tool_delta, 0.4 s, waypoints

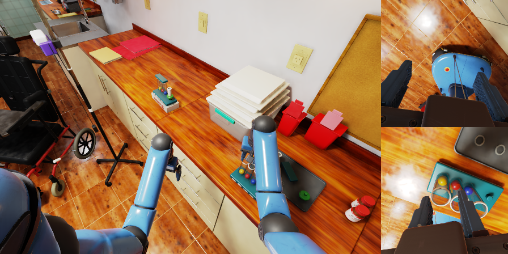R 254 678 453, 1 100 7, 95 1 -31, 40. L -102 748 416, 0 100 0, 96 0 -28, 94. Base. Camera 829, 0 73 69, 100 0 0

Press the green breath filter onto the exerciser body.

R483650500498507516500 L500500500 B500500500
